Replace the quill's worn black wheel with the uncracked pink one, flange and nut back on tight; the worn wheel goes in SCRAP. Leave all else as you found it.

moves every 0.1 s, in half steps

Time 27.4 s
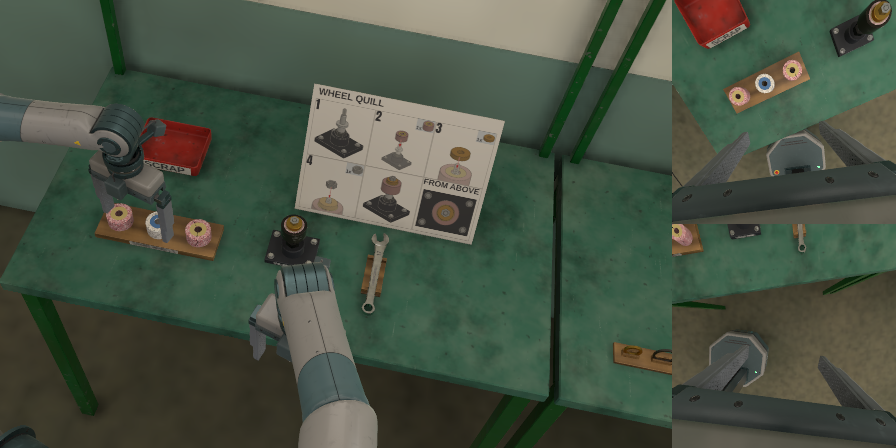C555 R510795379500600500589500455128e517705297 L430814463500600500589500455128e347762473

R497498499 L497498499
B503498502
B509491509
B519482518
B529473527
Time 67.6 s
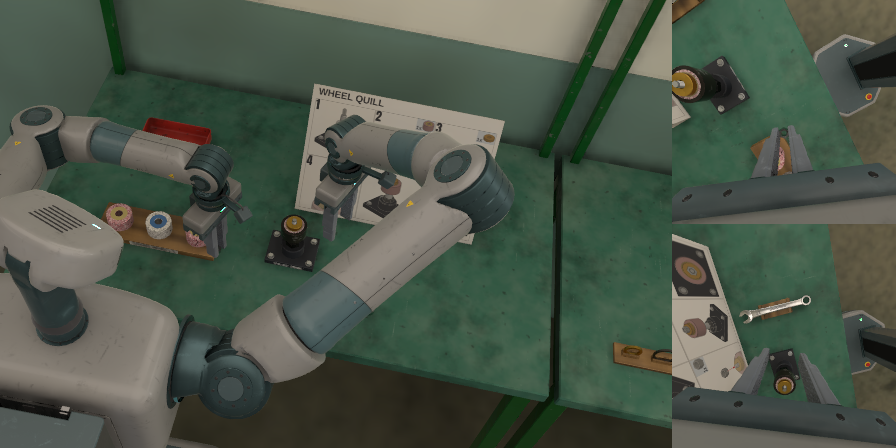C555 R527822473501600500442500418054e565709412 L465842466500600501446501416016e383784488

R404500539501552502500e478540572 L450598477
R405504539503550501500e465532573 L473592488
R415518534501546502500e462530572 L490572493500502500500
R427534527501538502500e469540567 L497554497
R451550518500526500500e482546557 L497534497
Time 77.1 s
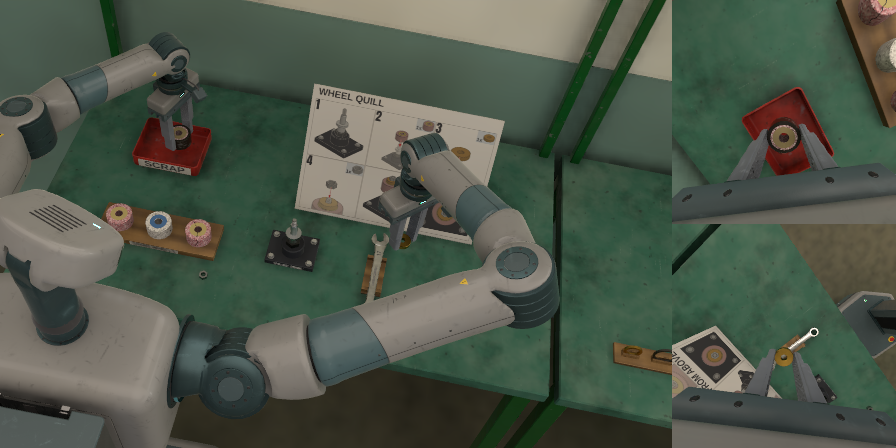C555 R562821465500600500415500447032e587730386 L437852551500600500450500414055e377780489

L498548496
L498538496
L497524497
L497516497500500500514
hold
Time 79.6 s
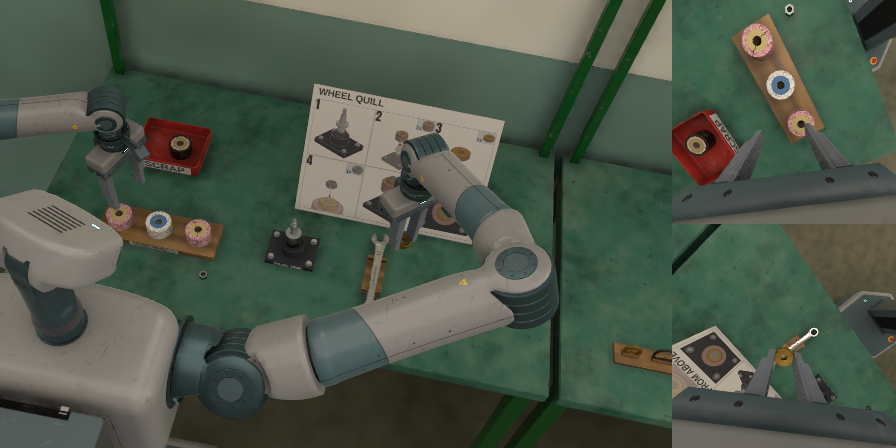C555 R562821464500600500415500447032e587731386 L414843501500600502450502414075e330782482

L473526446
L488526473
hold
hold
hold
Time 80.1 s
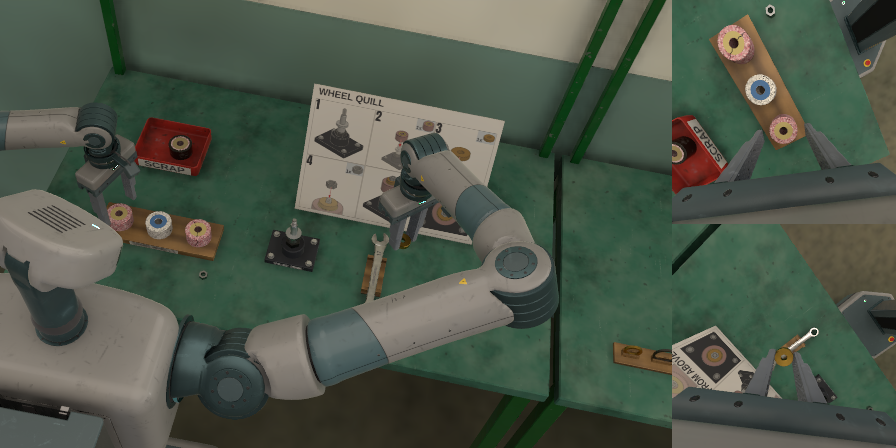C555 R562821465500600500415500447032e587730386 L411847494500600500450500414075e327785480

hold
L496512500
L495526502
L493538503
L495542502
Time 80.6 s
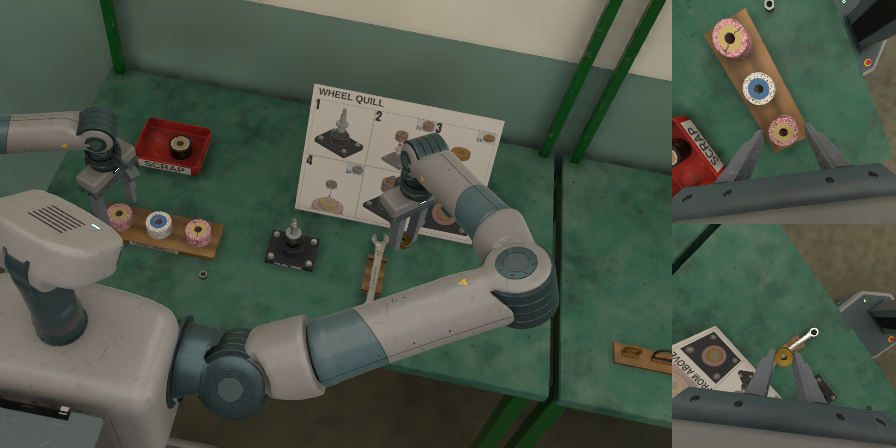C555 R562821465500600500415500447032e587731386 L410851495500600500450500414075e327787479

L496538500e503516497
L497534499e504512498
hold
L499512498
hold
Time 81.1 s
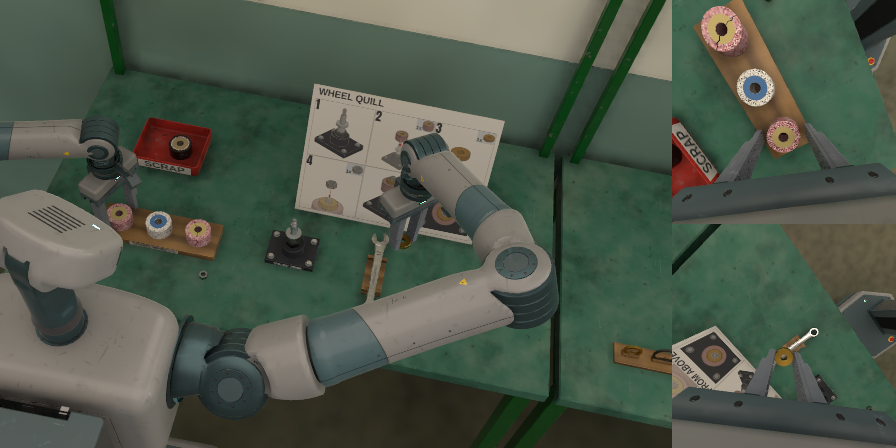C555 R562821465500600500415500447032e587731386 L410856495500600500450500414075e326789478

L497500499500500500473
hold
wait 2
L497496499
L497482499
L499462498500500500490
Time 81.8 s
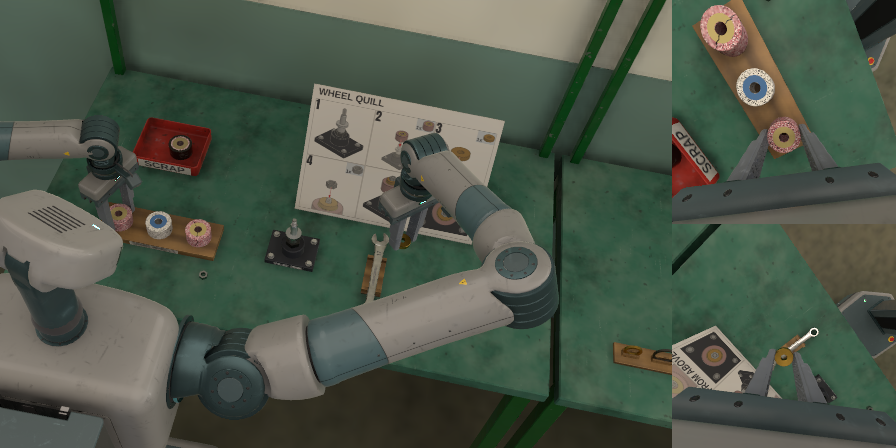C555 R562821465500600500415500447032e587731386 L410856495500600500450500414056e326789478

L499432498
L505410496
L522396495
L545396493
L578414489
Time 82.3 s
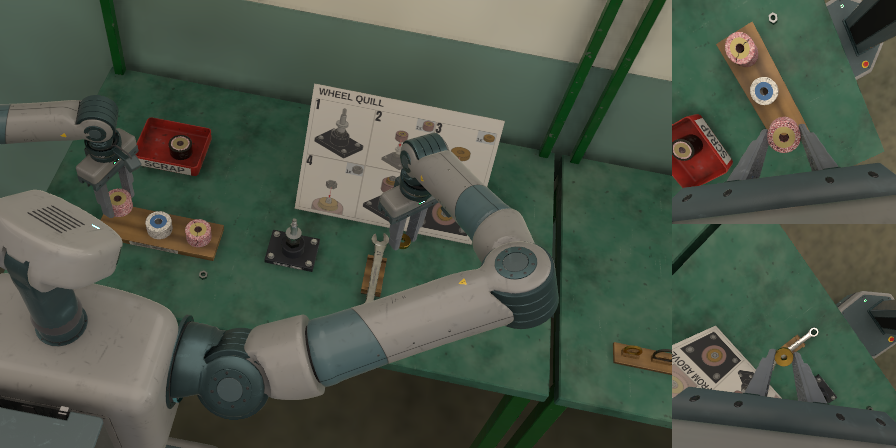C555 R562821464501600500415501447032e587731386 L413841494500600500450500414055e329781481

L610438485
L630458481
L640468480
L644472478
L646474478502500499500
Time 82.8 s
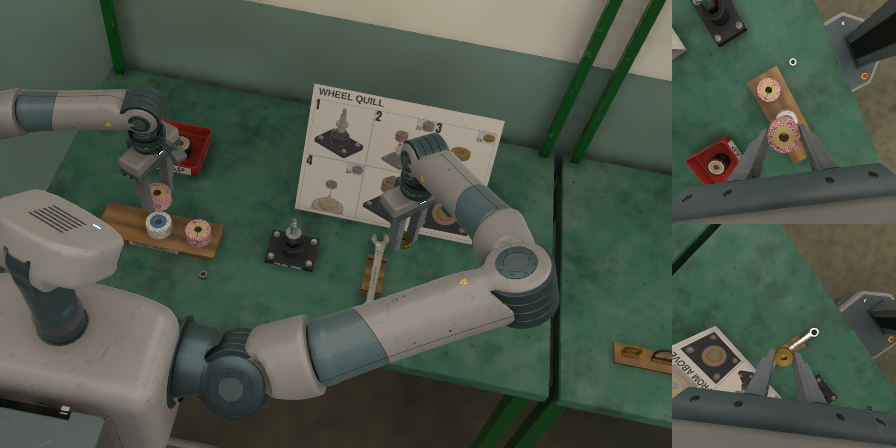C555 R562821465501600500415501447032e587731386 L437831491499600499450499414055e353777489

L646474478
L646474478
L644474478
L645474480
L645474480
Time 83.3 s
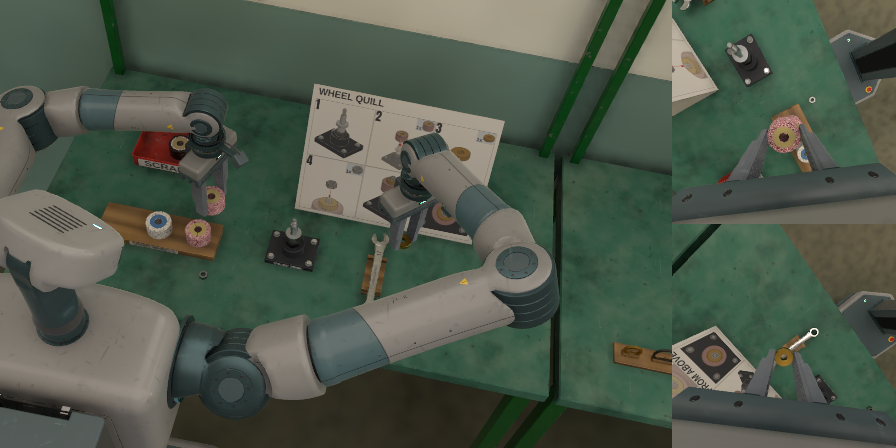C555 R562821465501600500415501447032e587730386 L463827488499600499450499414055e382773489

L645476480
L644480478
L644484478
L638490479
L624500483
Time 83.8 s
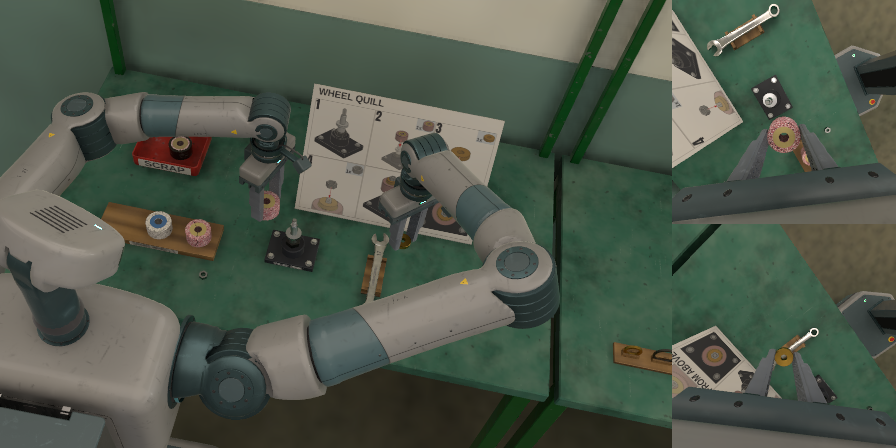C555 R562821465501600500415501447032e587730386 L495824483499600499450498414055e411768482

L589514488
L554524493
L523522496
hold
L499504498
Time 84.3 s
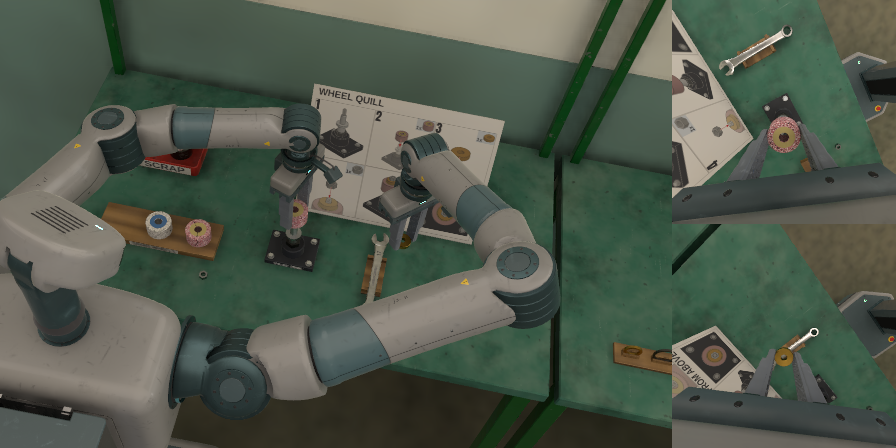C555 R562821465501600500415501447032e586730386 L507827482499600500450500414055e422769476

hold
hold
hold
L497506499
L496516502
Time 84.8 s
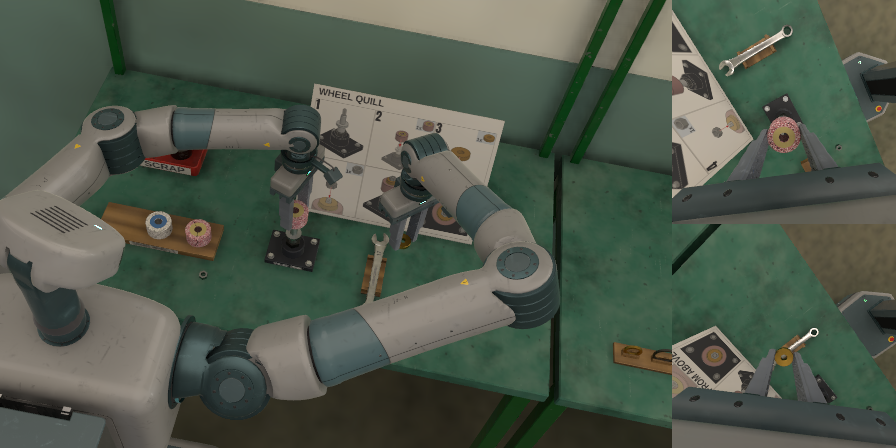C555 R562821464500600500415500447032e587730386 L507828482500600500450500414055e422769476

L496530502
L498538501
L497544499
L498546496
L497544497
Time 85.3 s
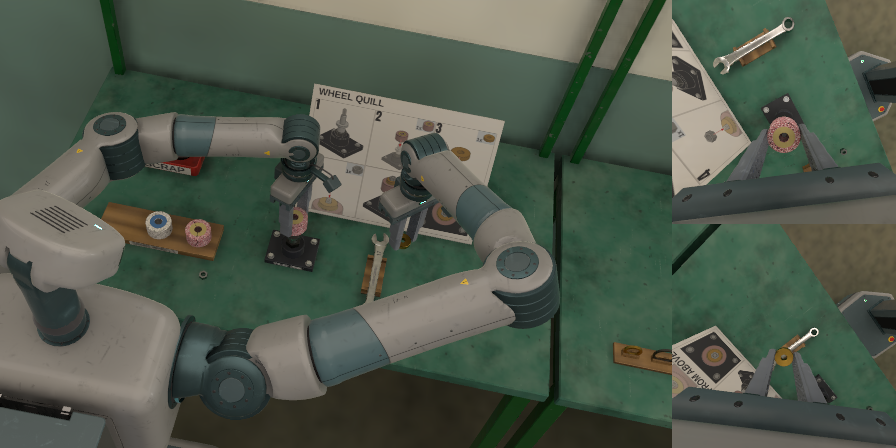C555 R562821465500600500415500447032e586730386 L507835482500600500450500414055e422773476

L497540497
L497528499
L497518499500500500519
L497508499
hold
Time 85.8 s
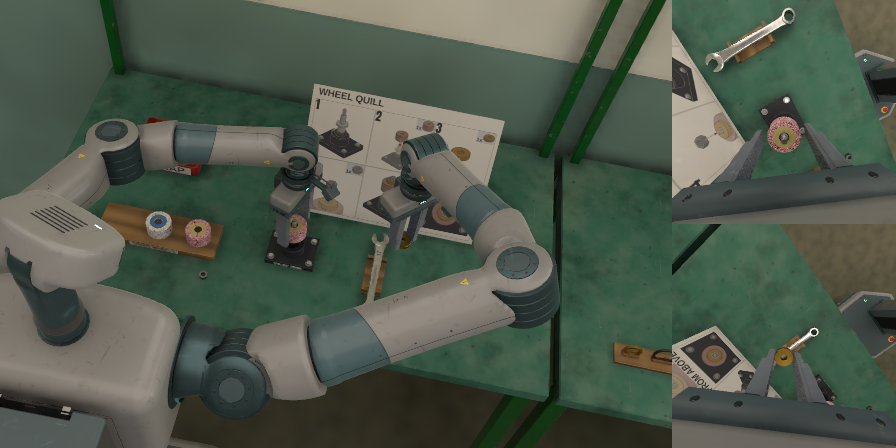C555 R562821465501600500415501447032e586730386 L507841482499600500450500414074e422777476

hold
L497496497
L497482497
L497464497
L499438498
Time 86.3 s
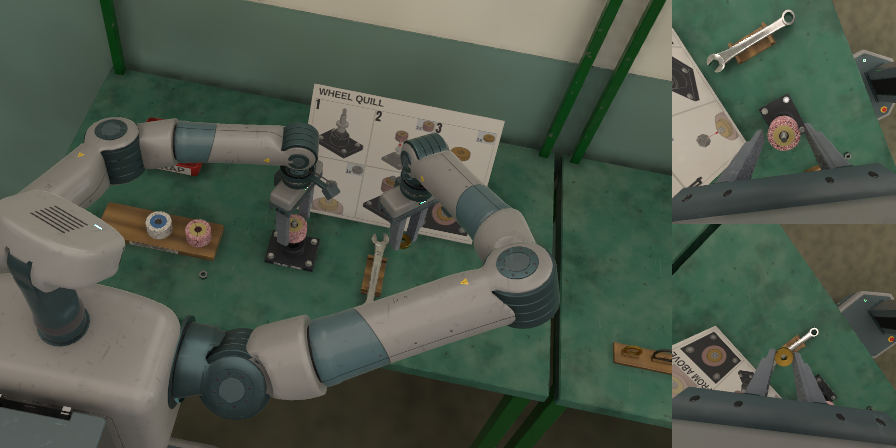C555 R562821465500600500415500447032e586730386 L507839482499600500450500414074e422776476

R495496498 L494420496
R481498502 L470422487
R464498508 L441438476500500500495
R433500517e480484548 L407472465
R407502527 L386504457500502500490
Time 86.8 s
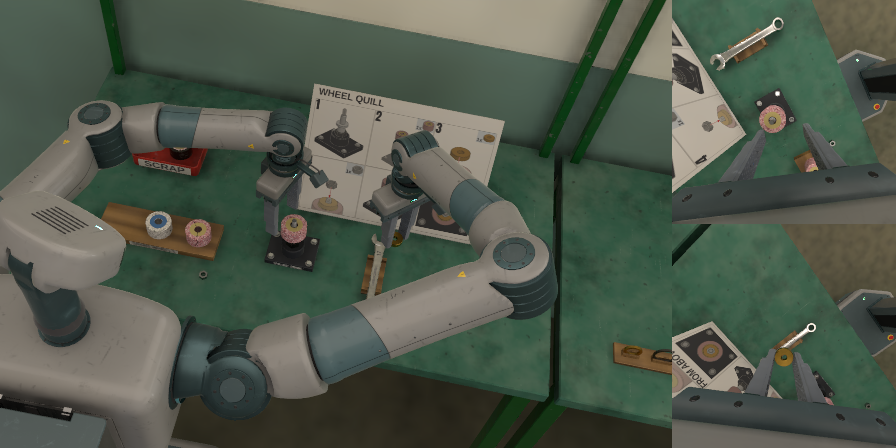C555 R557821466501600500415501447032e585729389 L498827479500600501450500414060e415770480

R383504533 L377532453500504500500
R370506537 L377550451498506501489
R362506539 L377560451498508501500
R360506540e434470607 L378564450498508501490
R358506540 L379568452498508501500
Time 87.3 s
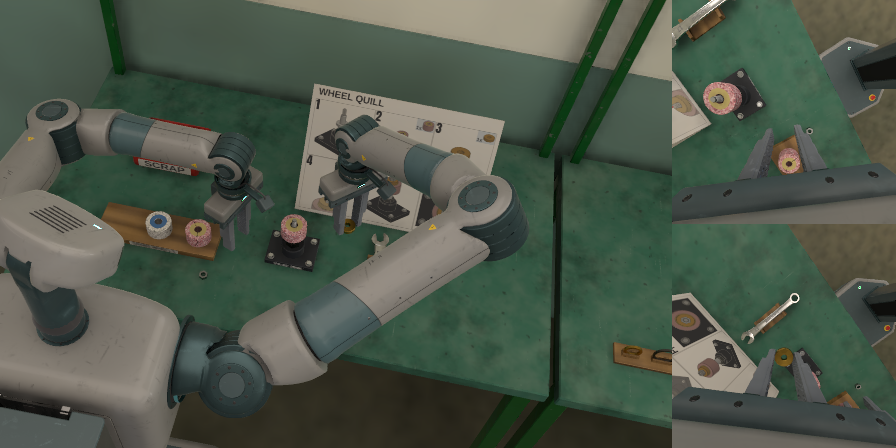C555 R532823474501600500415501447032e575721407 L475837470500600501446501416038e394778487

R360506540 L386570453498508501496
R367508536 L406578462
R381510532 L431582470498504501500
R412520525 L459574481
R447528513 L479560488
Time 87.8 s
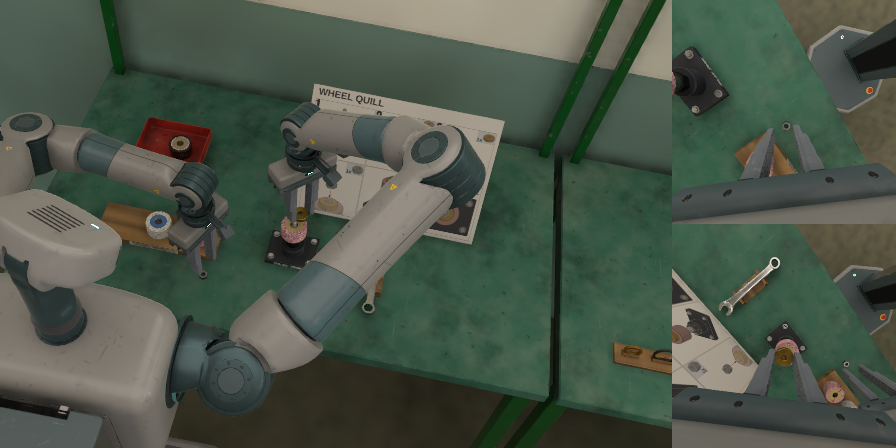C555 R510825481501600500415501447032e560716426 L460851465501600500443501418034e379788487

R476524504 L490538493
hold
R497504499501500502500
hold
R497498499
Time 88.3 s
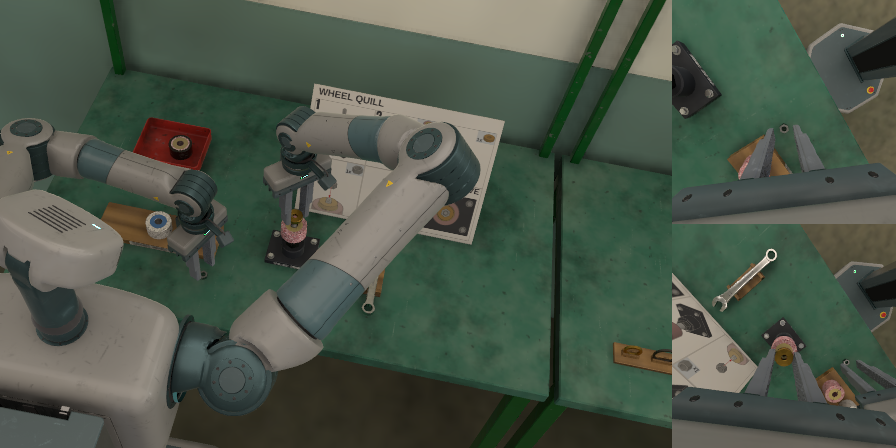C555 R507829482500600500415500447032e558717429 L459856464500600500443500418034e377792487

hold
L499500498500502500500
R497504499e501514508 L499510498
R496512500 L499524498498504501500
R496520500 L499532498
R497524499 L499534498
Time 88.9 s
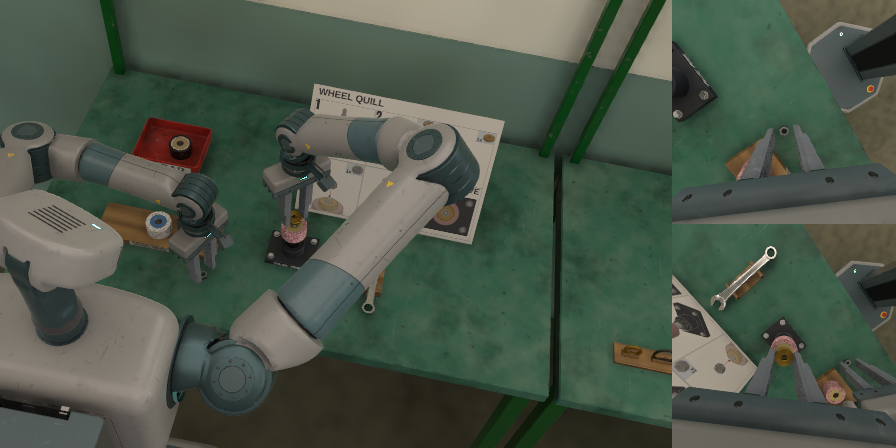C555 R507831482500600500415500447032e558719430 L459860464500600499442499419034e377793486

R497524499
R497522499 L497512497
R497518499 L497502499502500499500
R497512499 L497500499
hold
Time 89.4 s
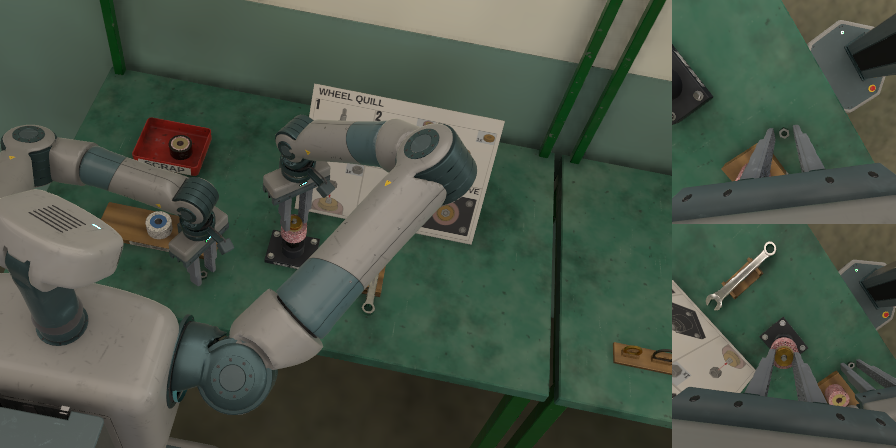C555 R507835482500600500415500447032e558721432 L459862464500600500442500419034e377795486

hold
hold
R497498499500500500518 L499498498500500500476
hold
hold
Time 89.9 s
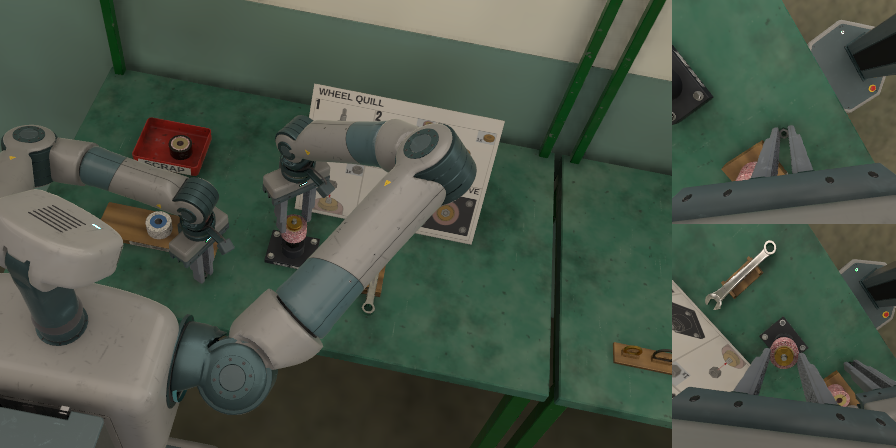C555 R507835482500600500415500447050e558721432 L459862464500600500442499419016e378795486

R498498496
R498496496
R498482496
R499466498 L497496499500500500490
R503442497 L497482499
R515430493 L497464499
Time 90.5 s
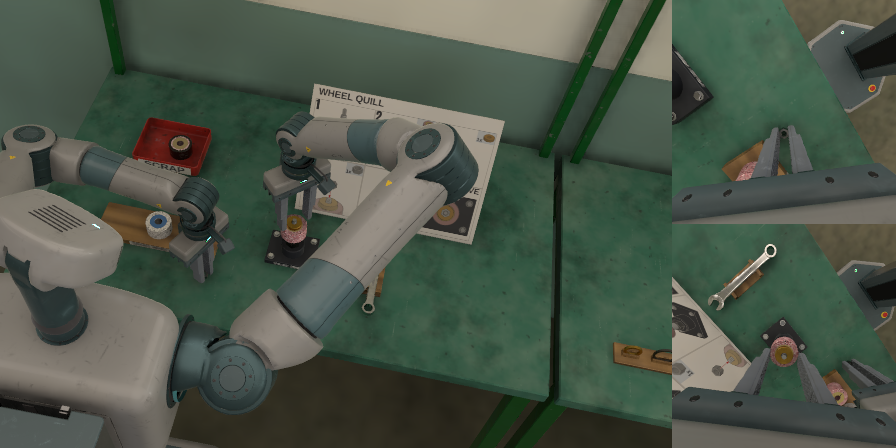C555 R507831482500600500415500447050e558719430 L459862464499600500442499419016e378795486

R546446486e536490453 L499438498
R581478474500504500500e555510442 L501416497
R602512469500516500500e565528440 L511400504500498500500
R609530468500528500497e561534441 L526392510
R597538471499538498500e551534453 L550396519500494500500
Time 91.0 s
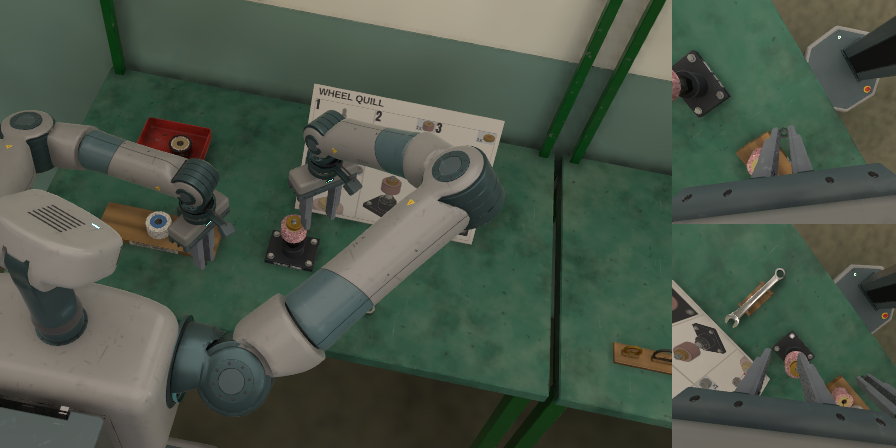C555 R521827478499600500412499452047e568720418 L461846465500600500442500419016e380786488

R585538475499544498500 L572406527500492500500
R575538477499546498500 L593420535500490500500
R572538476499548498500 L606432540500488500500
R571538477499548498500 L616438542502488499500
R571538477500548500500 L618442543502486499500
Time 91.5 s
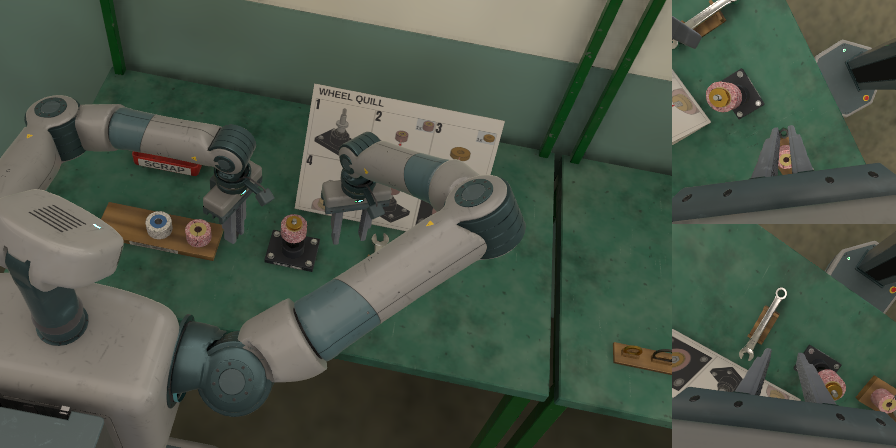C555 R537835474500600500402500481047e576725410 L479831471499600499448498415016e396774486

R571538477500548500500 L619450545
R570542479502546499500 L620464547502490499500
R562554481501542497500 L614482543
R550566484499536498500 L601500540
R533564490499524498500e510540508 L570518528
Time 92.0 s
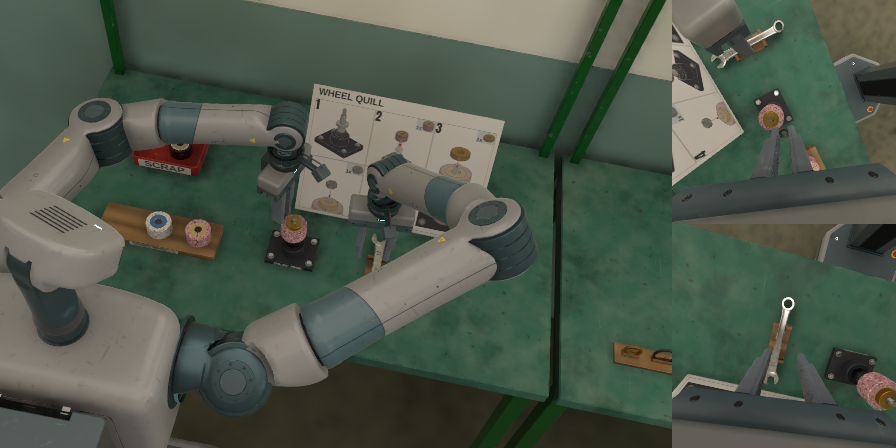C555 R550844470500600500400500509047e580731405 L500824479498600498453498412016e418767478

R517554494e506534513 L539528518503500497500
R505532496 L515526509
hold
hold
hold
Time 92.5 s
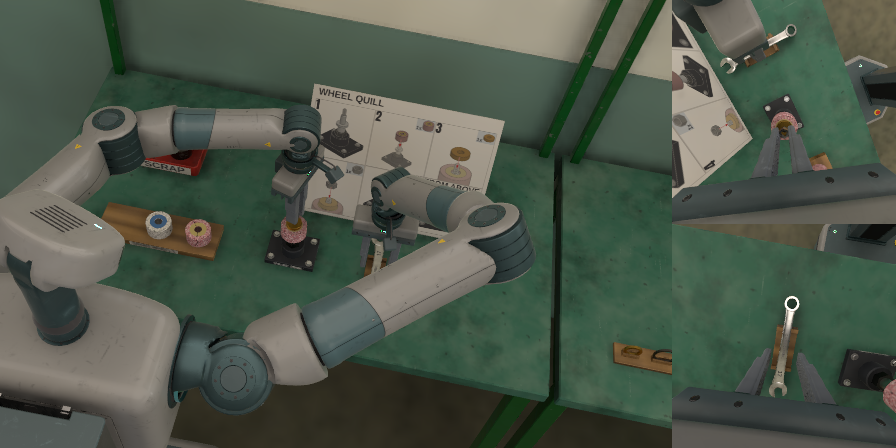C555 R553852469500600499401500517047e581735406 L507828482500600499453499412016e423769476

hold
R497498499
R497500499
R496508500503500501500e497502508 L495502498502500499500
R497518499e492502517 L495508498
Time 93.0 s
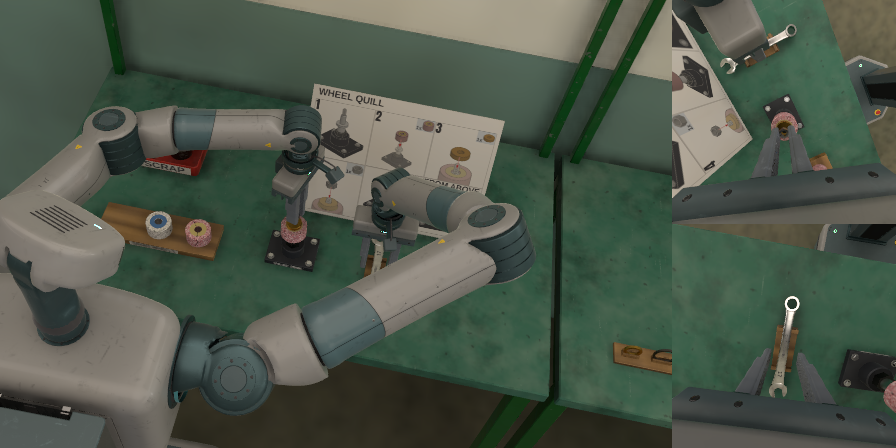C555 R553853469500600499401500517047e581735406 L507829482500600499453499412016e423769476

R497528499e490502522 L495512498
R499532498e486502528 L497514497
R497530499 L497512497
R497526499 L497510497
R497516499
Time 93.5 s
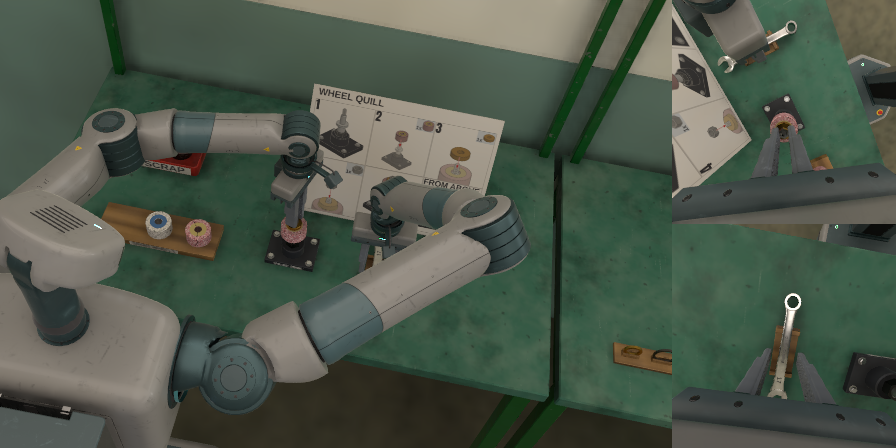C555 R553859469500600500401500517047e579735410 L507831482500600500453500412016e422771476

R499508498
hold
R499498498500500500462
hold
hold
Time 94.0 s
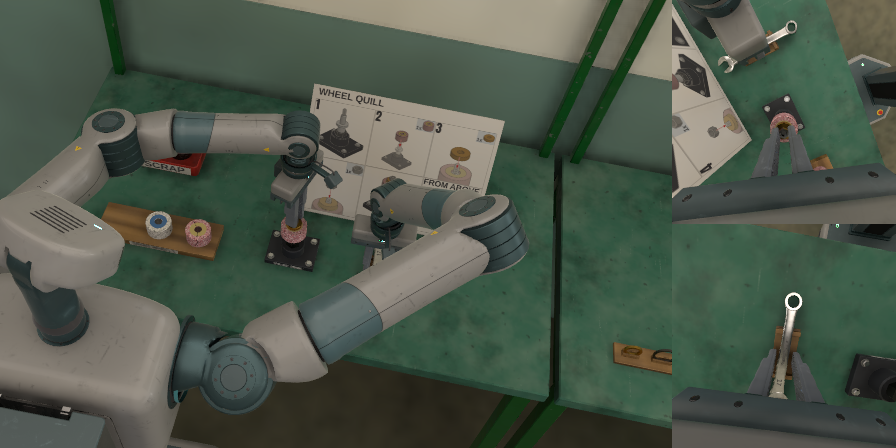C555 R553860469500600500401499517017e579735411 L507831482500600500453500412016e422771476

hold
R497496499 L497502497500508500500
R497482499 L497502497500544500500
R499464498 L497502497500588500500
R502440495500494500500 L497502497500622500500
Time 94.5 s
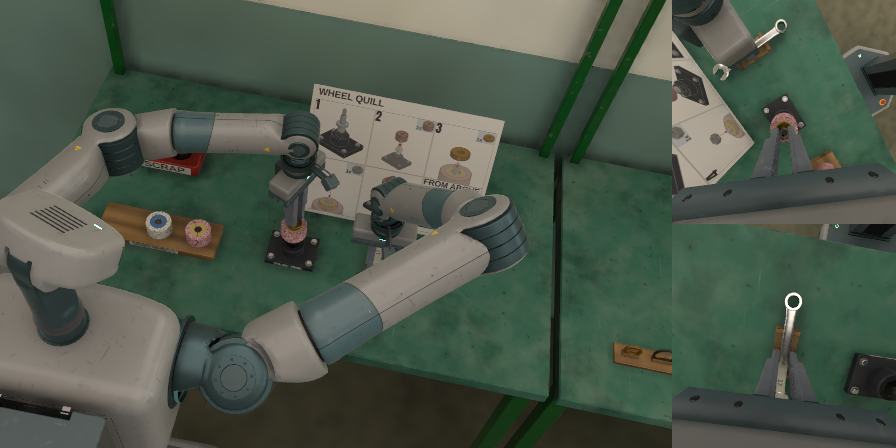C555 R553859469499600500401499517017e579734410 L507831482500600500444500417016e422770476

R505426491500484500500 L497502497500640500500
R512426488500472500500 L497502497500646500500
R515438484500462500500 L497502497500648500500
R520452482500456500500 L497502497500648500500
R522464481499452498500 L497502497500648500500
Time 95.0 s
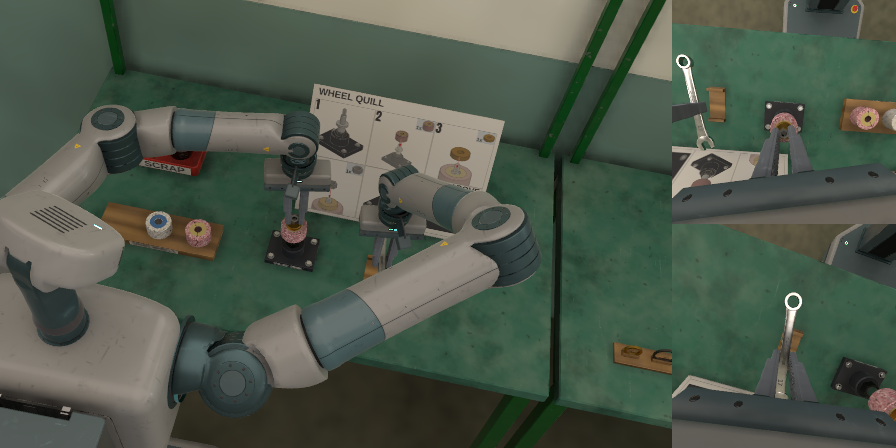C555 R556846467499600501400499499017e582730401 L507832482500600500400500506016e422769477

R524472480499450498500 L497502497500648500500
R522476481499450498500 L497502497500650500500
R524478480500450500500 L497502497500650500500
R522476481500452500500 L497502497501650502500
R524476480500452500500e517516464 L497502497501648502500
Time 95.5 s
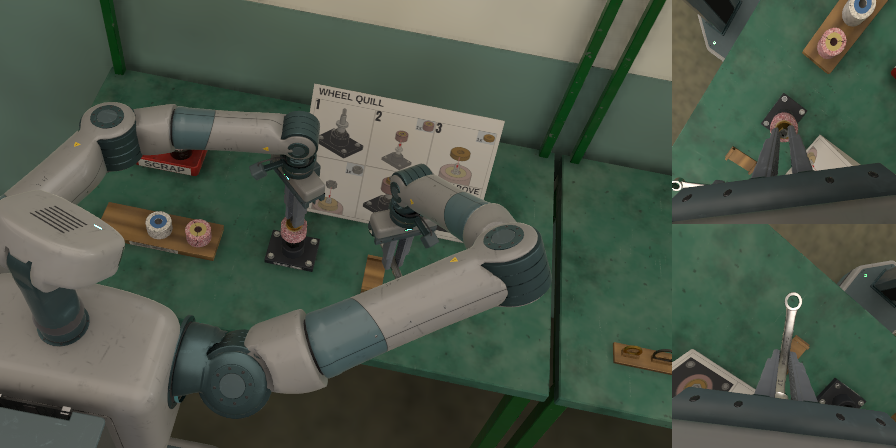C555 R561842464499600500406499465017e585731394 L507832482500600500451500587016e422767477

R524476480500452500500 L497502497501648502500
R524476480502450499500 L497502497498648501500
R522478481502450499500 L497502497498648501500
R522478481501450497500 L495502498498648501500
R522478481499450498500 L495502498501648502500
